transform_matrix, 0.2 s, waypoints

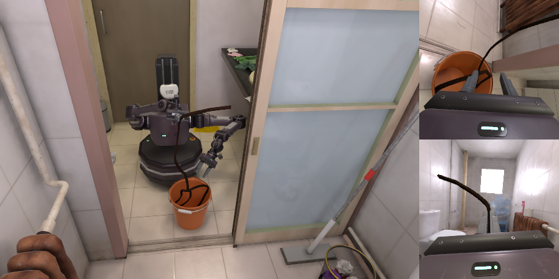R 706 59 913, 94 10 32, 5 -99 16, 4. L 554 185 425, 59 -57 -58, -3 -73 68, 50. Camera 1818 22 1556, -82 13 -56, 13 99 4
right matrix: -0.328 0.052 0.943 0.706 0.139 -0.985 0.102 0.059 0.935 0.164 0.316 0.913; gripper: 0.004
left matrix: 0.808 -0.029 0.589 0.554 0.386 -0.729 -0.565 0.185 0.446 0.684 -0.578 0.425; gripper: 0.050

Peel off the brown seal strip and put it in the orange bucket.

right matrix: -0.328 0.049 0.943 0.706 0.139 -0.985 0.100 0.059 0.934 0.164 0.316 0.914; gripper: 0.000
left matrix: 0.821 0.126 0.557 0.549 0.458 -0.728 -0.510 0.173 0.341 0.674 -0.655 0.419
